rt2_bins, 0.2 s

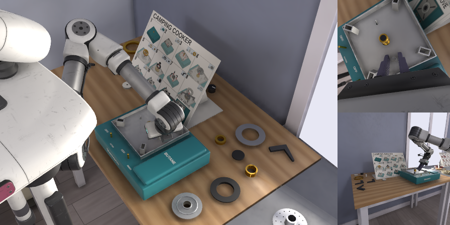R 583 -5 95, 22 45 -86, 90 -44 0, 23. Base. Camera -52 -668 1089, 51 50 -70, 69 -72 -1

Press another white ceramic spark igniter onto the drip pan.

0 128 128 132 128 128 128 201 128 128 128
